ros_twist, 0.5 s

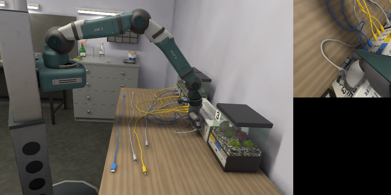R 581 -370 29, -8 -66 -75, 46 64 -61, 0, tips 16 37 105, 19 56 107, 6 45 63. Base. Camera -91 -897 491, 53 77 -35, 84 -54 8

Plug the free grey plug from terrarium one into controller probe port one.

twist: {linear: {x: 0.001, y: -0.001, z: -0.001}, angular: {x: 0.00, y: 0.00, z: 0.00}}
gripper: {position: 0.000}
thumb: {thumb_x: 0.000, thumb_y: -0.004, thumb_z: 0.002}
index: {index_x: 0.000, index_y: 0.002, index_z: 0.001}
middle: {middle_x: 0.000, middle_y: 0.000, middle_z: 0.000}
cmd_vel: {linear: {x: 0.000, y: 0.000}, angular: {z: 0.000}}
